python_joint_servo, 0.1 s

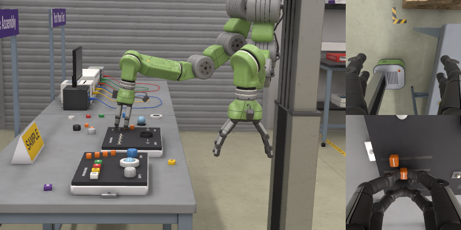R joints -24 18 28 55 138 115 77, 579 9 59, 15 -1 -99, 3 100 0, 5, tips 18 -9 145, 18 12 145, -18 4 145, -18 -5 145. L joints 73 -9 71 47 126 140 -129, 211 616 128, 0 -1 -100, 100 -5 0, 126, tips 18 74 147, 18 -74 147, -18 -74 147, -18 74 147. Torso joints 804. Base. Camera 486 2004 518, -5 -98 -20, -100 5 2
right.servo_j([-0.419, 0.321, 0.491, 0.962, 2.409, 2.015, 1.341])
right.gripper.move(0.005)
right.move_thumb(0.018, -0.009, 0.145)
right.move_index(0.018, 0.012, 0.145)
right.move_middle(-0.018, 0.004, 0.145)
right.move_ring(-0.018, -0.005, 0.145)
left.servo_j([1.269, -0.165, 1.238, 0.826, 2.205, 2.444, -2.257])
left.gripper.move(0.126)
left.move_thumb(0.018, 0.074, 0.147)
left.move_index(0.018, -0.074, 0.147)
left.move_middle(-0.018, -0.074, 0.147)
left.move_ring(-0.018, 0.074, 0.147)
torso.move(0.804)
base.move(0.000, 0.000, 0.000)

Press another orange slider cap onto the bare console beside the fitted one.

right.servo_j([-0.417, 0.340, 0.452, 0.941, 2.435, 1.964, 1.369])
right.gripper.move(0.000)
right.move_thumb(0.018, 0.030, 0.114)
right.move_index(0.018, -0.042, 0.095)
right.move_middle(-0.018, -0.046, 0.091)
right.move_ring(-0.018, 0.044, 0.094)
left.servo_j([1.263, -0.158, 1.234, 0.822, 2.203, 2.444, -2.252])
